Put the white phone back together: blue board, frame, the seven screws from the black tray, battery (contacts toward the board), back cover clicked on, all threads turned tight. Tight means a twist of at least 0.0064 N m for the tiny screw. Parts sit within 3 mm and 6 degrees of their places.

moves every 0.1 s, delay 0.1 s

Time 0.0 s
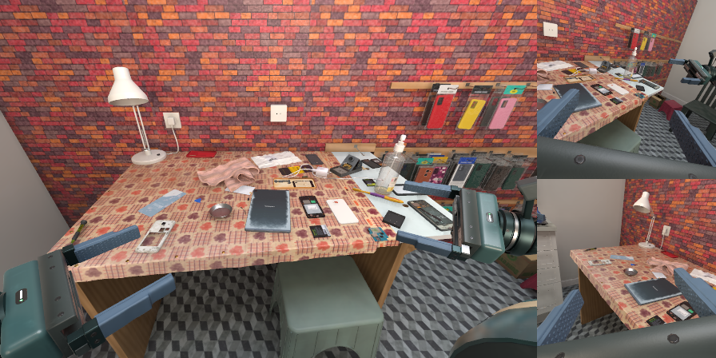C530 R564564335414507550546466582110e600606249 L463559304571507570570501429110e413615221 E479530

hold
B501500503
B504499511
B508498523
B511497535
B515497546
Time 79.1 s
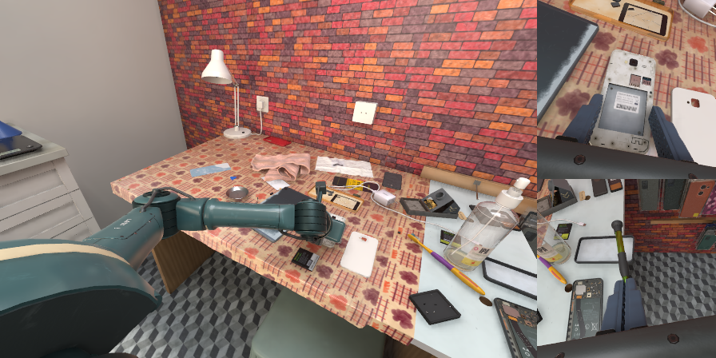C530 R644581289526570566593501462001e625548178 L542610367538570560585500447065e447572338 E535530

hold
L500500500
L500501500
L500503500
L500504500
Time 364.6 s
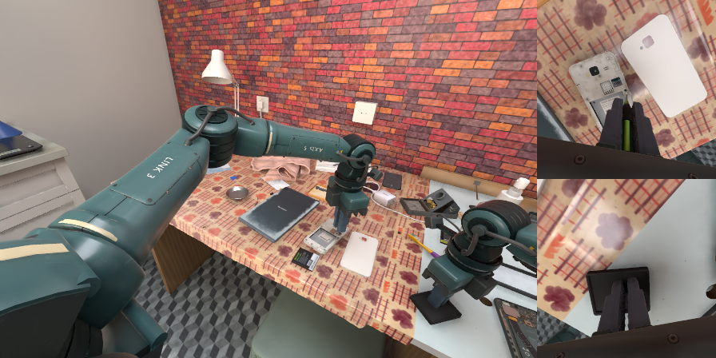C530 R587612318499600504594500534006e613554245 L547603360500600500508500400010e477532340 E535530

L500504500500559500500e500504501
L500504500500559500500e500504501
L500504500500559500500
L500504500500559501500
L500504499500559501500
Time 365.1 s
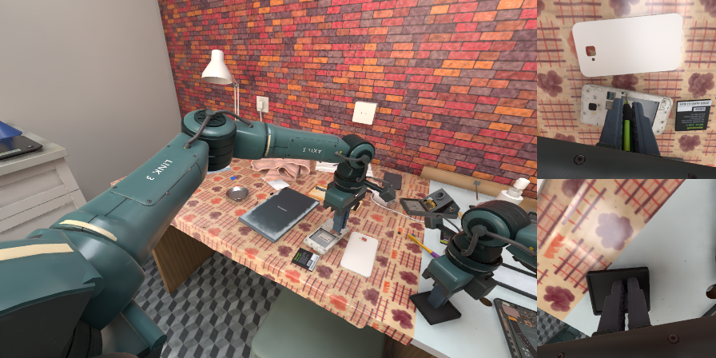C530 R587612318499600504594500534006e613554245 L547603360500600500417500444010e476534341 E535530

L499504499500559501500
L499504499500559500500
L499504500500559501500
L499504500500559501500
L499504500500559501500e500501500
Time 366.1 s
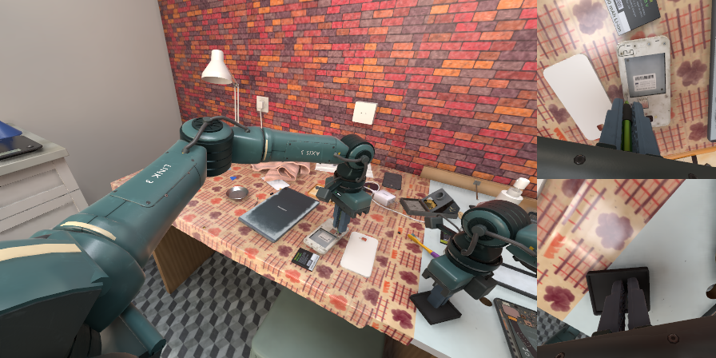C530 R587612318499600504594500534006e613554245 L548603360501600501462500593010e475537341 E535530

hold
hold
R500502500500500500494
hold
hold
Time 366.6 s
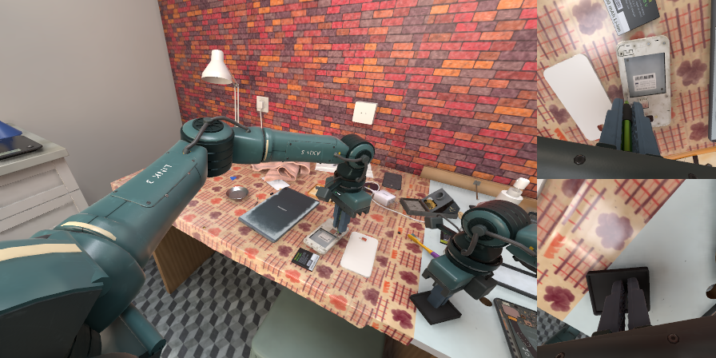C530 R587612318499600504594500534003e613554245 L548603360501600500462500593010e475537341 E535530

hold
hold
hold
R499491501 L499504500500478501510
R497482502502499501500 L499504500499456501507
R490479506508498505500 L499504499499446500500
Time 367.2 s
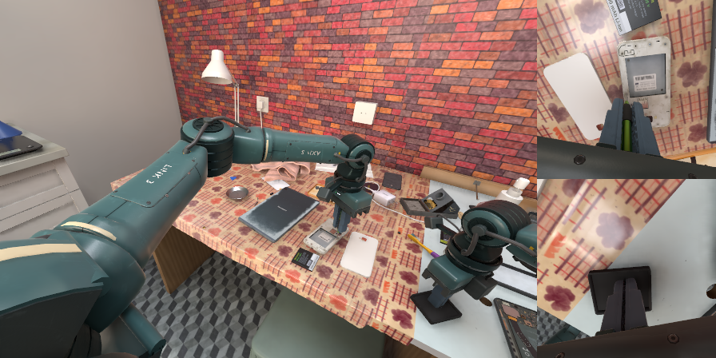C530 R587610318499600504594500534001e614552245 L548603360500600501445500583018e476537341 E535530

R485484509512498508500 L499504500499445500500
R481487512515497509500 L499504500499445500500
R480489512516497509500 L499504500499445500500
R479491512516497509500 L499504500500445500500e501494499
R479491512516497509500 L500504500500445500500
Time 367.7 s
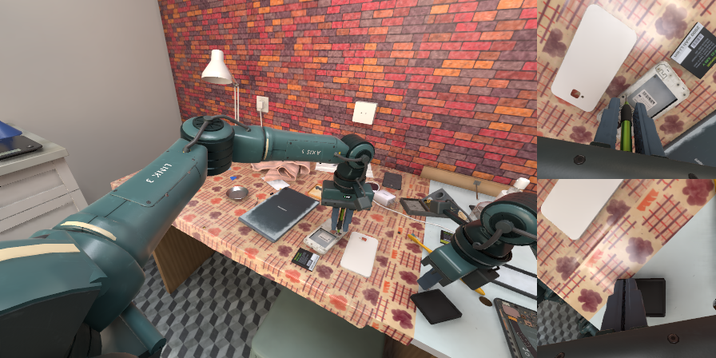C530 R579602322486596524592504538001e617554240 L547603360500600500401500511017e476536341 E535530

R478493511516497509500 L500504500499445500500
R478495511516497509500 L500504500499445500500
R477497511517497509500 L499504500499445500500
R477499511517497508500 L499504500499445500500
R477499511516498508500 L499504500499445500500
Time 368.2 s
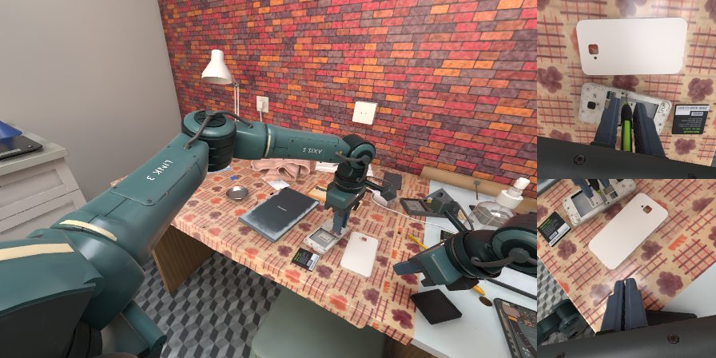C530 R567599329469580552589505545001e619563233 L547603360500600500443500418017e476534341 E535530

R477499511516498508500 L500504500500445500500e502496499
R477499511517498508500 L500504500500445500500e502493498
R477499510517498508500 L500504500499445500500
R477499510517498508500 L499504500499445500500
R478499510517498508500 L499504500499444500500
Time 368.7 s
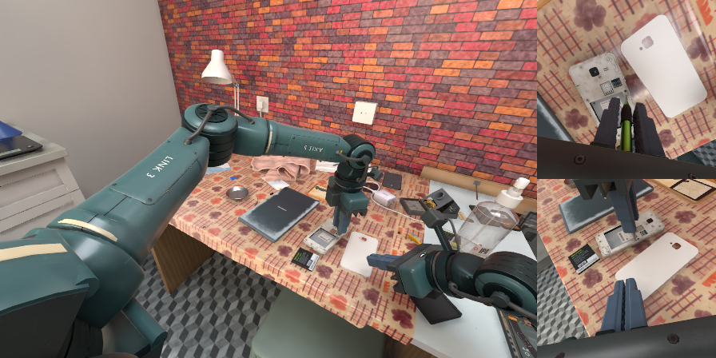C530 R555598334457556571587503550001e616574230 L548603360500600500536500407017e477531340 E535530

R479502510516498507500 L500504500500445500500
R482505510514499506500e488522499 L500504500500445500500
R487511509509500504500e489516502 L499504500499445500500
R491514508e491511504 L499504500499444500500
R495511505e494506504 L500503500499445500500
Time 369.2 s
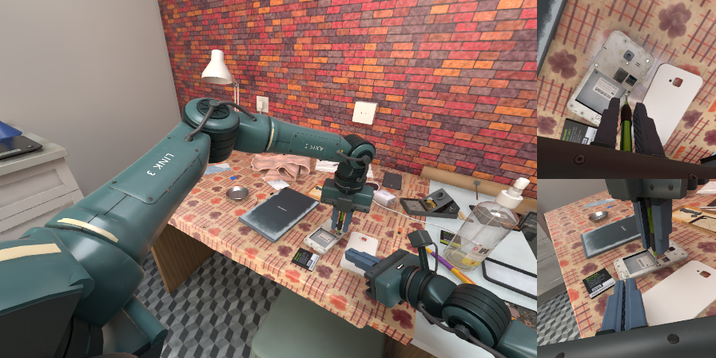C530 R546601339451534580586500552001e611584231 L547603360500600500598500478017e478528339 E535530

Re497503502 L500503500499445500500
L499504500500445500500
L500503500500445500500e504493497
L500503500499445500500
L500503500499445500500
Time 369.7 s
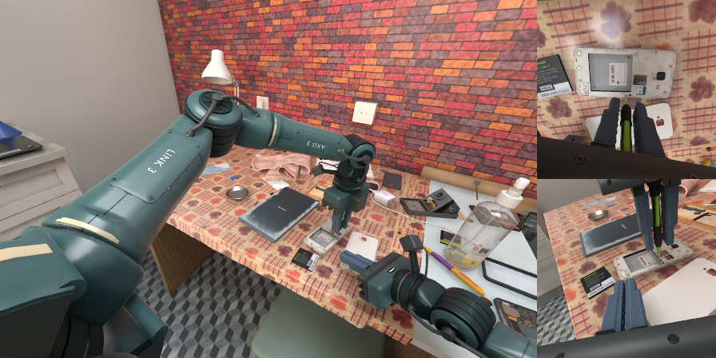C530 R545603340451534581586500552001e610585231 L547603360500600500579500561017e479526338 E535530

L499503500499445500500
L499503500500452500482
L500503500500490500500
L500503500500531500500e499503501
L500504500500553500500
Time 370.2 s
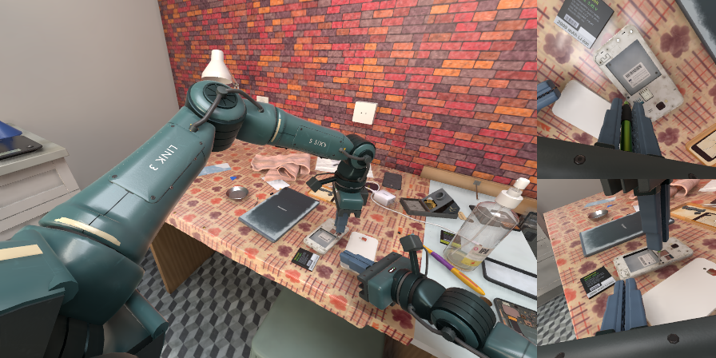C530 R545603340451534580586500552001e610585231 L547603360500600500524500597011e480523337 E535530

L500504500500558500500
L500504500500559501500
L499504500501559501500
L499504500501559500500
L499504500500559500500
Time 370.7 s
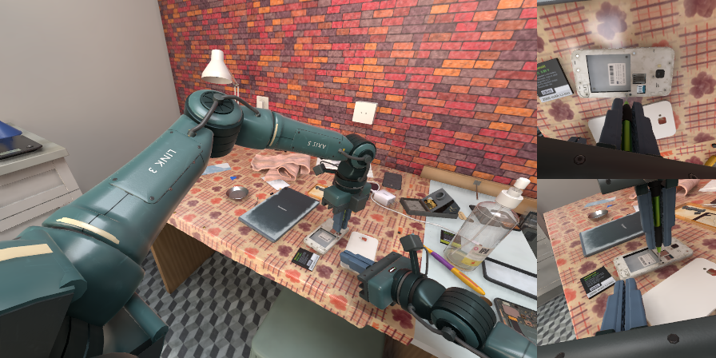C530 R545603340451534581586500552001e610584231 L547603360499600500592500539010e479526339 E535530

L500504500500559501500
L500504500500559501500e499505501
L499504500500559501500
L499504500500559500500
L499504500500559500500
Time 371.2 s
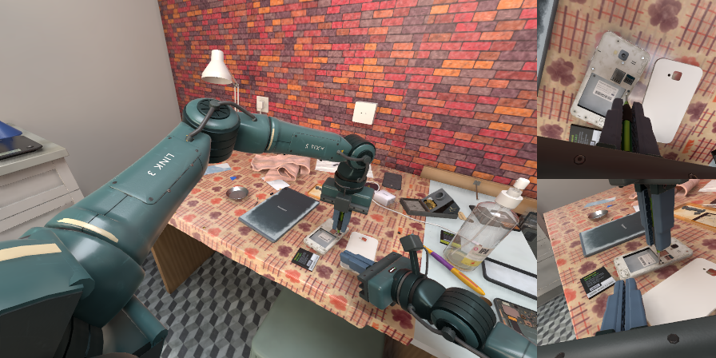C530 R545603340451534581586500552001e610584231 L547603360500600500573501431010e477530340 E535530

L499504500500559501500
L500504500500559501500
L500504500500559501500
L499504500500559500500
L499504500500559500500e498503501
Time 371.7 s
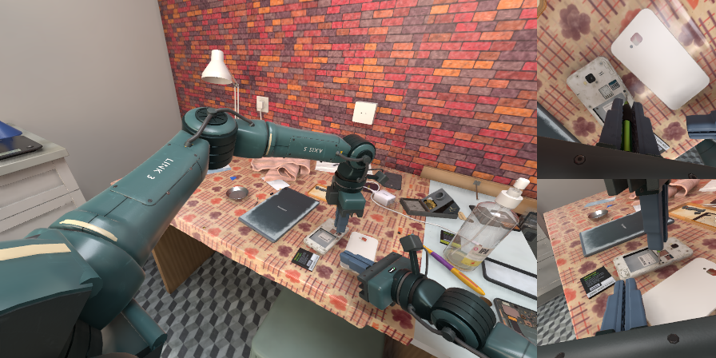C530 R545603340451534580586500552001e610584231 L548603360500600500477500403010e476534341 E535530

L499504500500559500500
L499504500500559501500
L499504500500559501500
L499504500500559501500
L499504500500559501500
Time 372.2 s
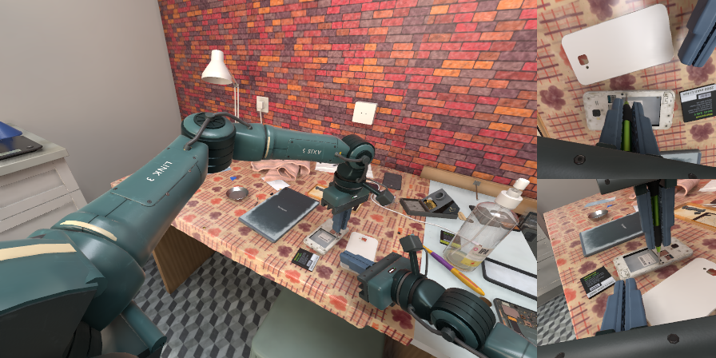C530 R545603340451534580586500552001e610585231 L547603360500600500404500471010e476536341 E535530

L499504500500558501500
L499504500500559500500e500504501
L499504500500559500500e499501500
L499504500500559501500
L499504500501555501500
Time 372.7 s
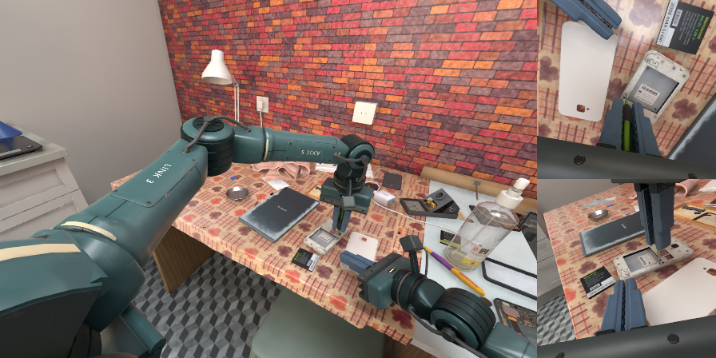C530 R545603340451534580586500552001e610584231 L547603360501600500420500560010e475536341 E535530

L499504500500536501500
hold
L499504500500503501500
hold
hold
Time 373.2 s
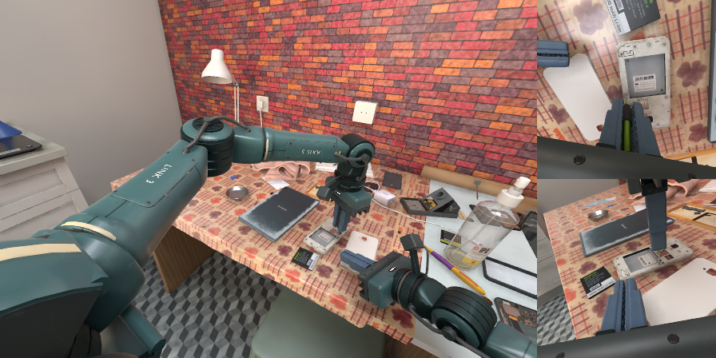C530 R545602340451534581586500552001e610584231 L547602360500600500461500592010e476537341 E535530

L499504500499477500510
L499504500499453500507
L499504500499442500500
L500504500500442500500
L500504500499441500500e501495499
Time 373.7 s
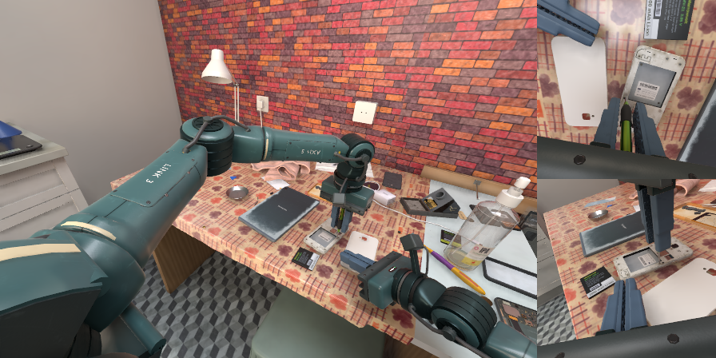C530 R545602340451534581586500552001e610584231 L547602360500600500421500561017e475536341 E535530

L500504500499441500500
L499504500499441500500
L499504500499441500500
L499504500499441500500
L500505500499441500500
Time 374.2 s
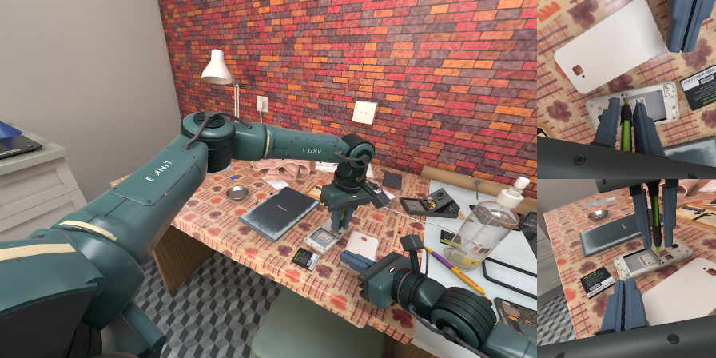C530 R545602340451534580586500552001e610584231 L547603360500600500412500453017e476534341 E535530

L500505500499441500500
L499505500499441500500
L499505500499441500500e502494499
L499505500500441500500
L499505500499441501500
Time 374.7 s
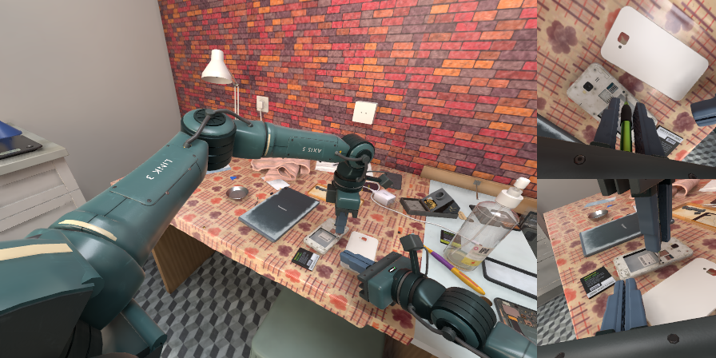C530 R545603340451534581586500552001e610584231 L548603360501600500486500401017e476533341 E535530

L500505500499441500500
L500505500499441500500
L499505500499441500500
L499505500499441500500
L499505500500441500500e504493498
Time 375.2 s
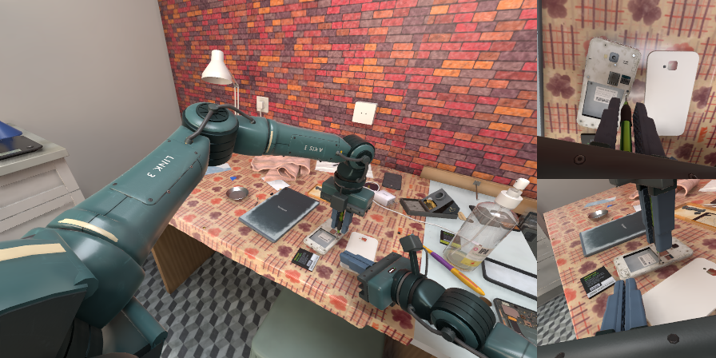C530 R545603340451534581586500552001e610585231 L548603360500600500585500447017e477530340 E535530

L500505499499441500500e505492497
L499505500499441500500
L499505500499441500500
R500500501 L499505500499442500500
L500505500499441500500
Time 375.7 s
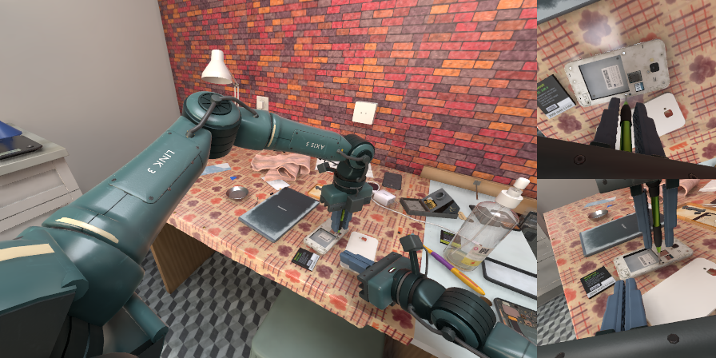C530 R545603340451534580586500552001e610584231 L548603360500600500593499538017e479526339 E535530

L500505500499441500500
L499506500499441500500
L499506500499449500482
L499506499500488501500
L499506499500529501500
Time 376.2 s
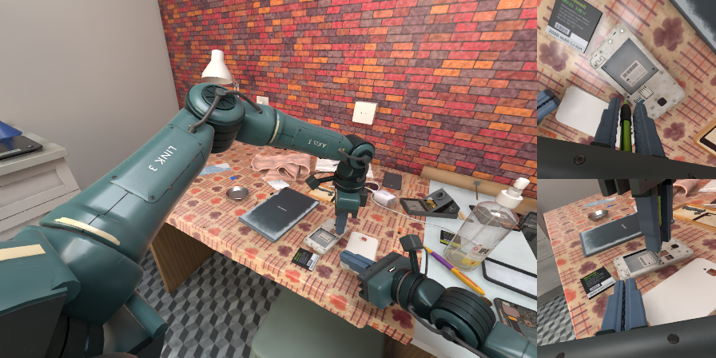C530 R545603340451534581586500552001e610584231 L548603360500600500518500598015e480524338 E535530

L499506500500553501500
L499506500500559501500e498508503
L499506500500559501500e498507502
L499506500500559501500e498507502
L499506501500559501500
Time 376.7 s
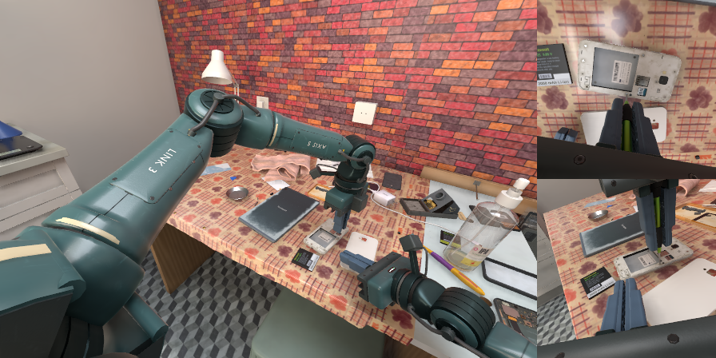C530 R545603340451534581586500552001e610585231 L548603360500600500582500557011e479526339 E535530

L499506501500558501500
L499506501500559500500
L499506500500559500500
L499506500501559500500
L500506500501559500500
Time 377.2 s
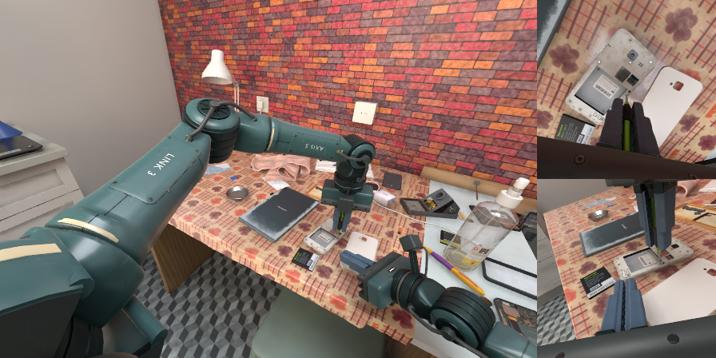C530 R545603340451534581586500552001e610584231 L548603360500600500591500458011e478530340 E535530

L500506500500559501500
L500506500500559501500
L500506500500559500500e499504501
L500506500500560500500
L500506500500560501500
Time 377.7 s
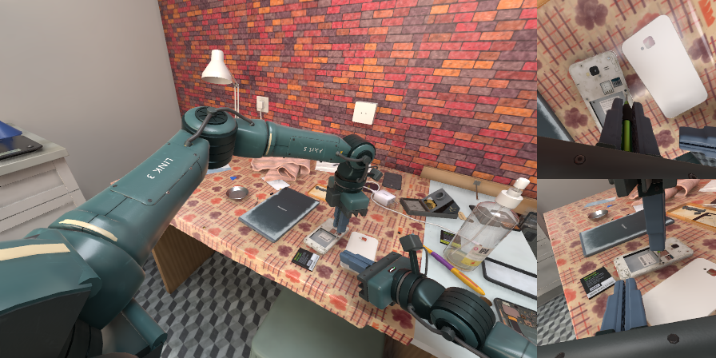C530 R545603340451534581586500552001e610584231 L547603360500600500498500400011e477532341 E535530

L500506500500559501500
L500506499499559500500
L499506499499559500500
L499506499500559501500
L499506499500559501500
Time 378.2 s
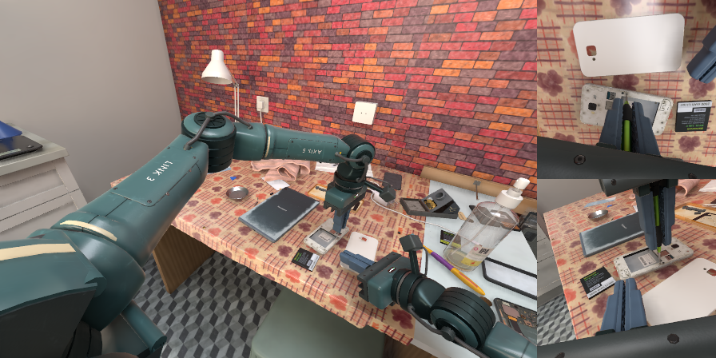C530 R545603340451534581586500552001e610584231 L548603360500600500418500443011e476535341 E535530

L499506499499560501500e499503500
L499506499499560501500
L499506499500559501500
L499506499500559501500
L499506500500559501500
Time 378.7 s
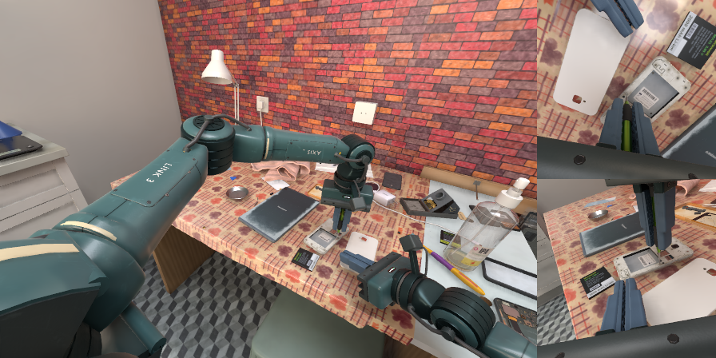C530 R545603340451534581586500552001e610584231 L548603360500600501410500543011e476536341 E535530

L499506500500556501500
L499506500500536501500
L499506500500515501500
hold
hold
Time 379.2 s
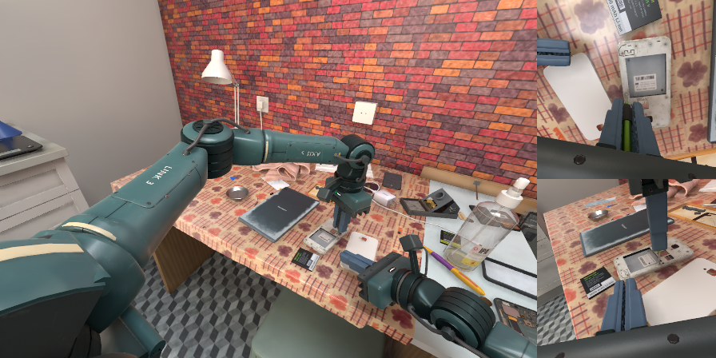C530 R545603340451534581586500552001e610585231 L548603360501600500461500592011e475538342 E535530

R492502513
R484504526
R481505529500499500500
R485505523
R491506514
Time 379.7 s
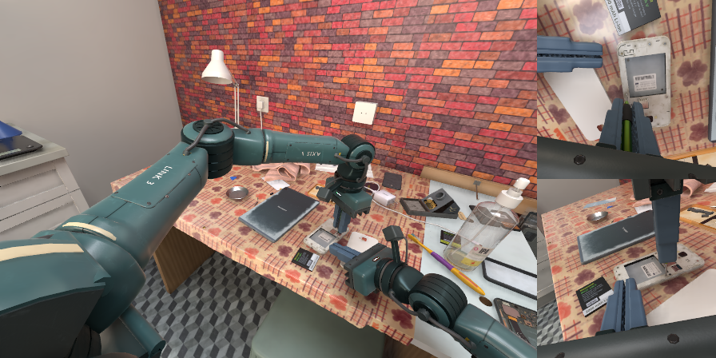C530 R539604349451534580585500552001e603585241 L548603360500600500462500592011e476538341 E535530

R496507507
R500508503
R500507501
hold
hold
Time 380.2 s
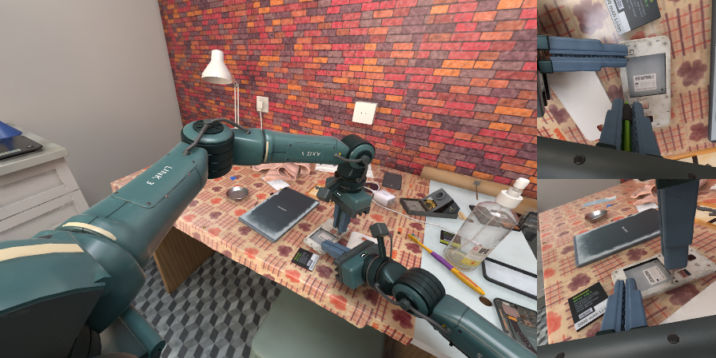C530 R537607352451534580585500552001e601586242 L548603360500600500462500592011e476538342 E535530

hold
R500503500
R500505500499501499500
R499504501
R499502502
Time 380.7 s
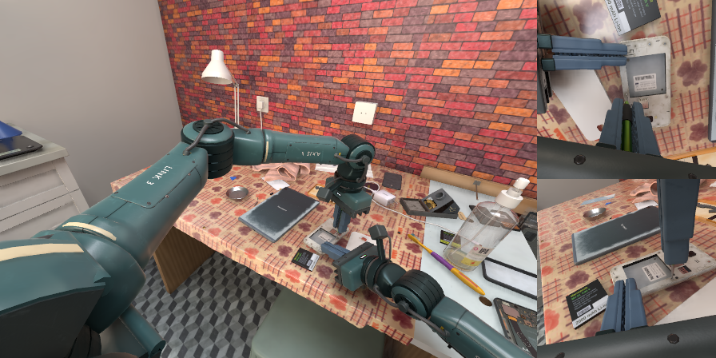C530 R537608352452535580586500552001e600587242 L548603360500600500462500592011e476538342 E535530

R499502502
hold
R500501501
R500502500
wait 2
R500501501500500500511
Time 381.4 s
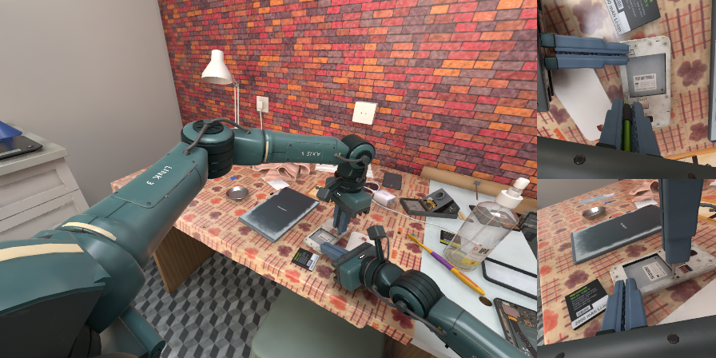C530 R537609352452535580586500552001e600587242 L548603360500600501462500592011e476538342 E535530

hold
hold
hold
R501501500
hold
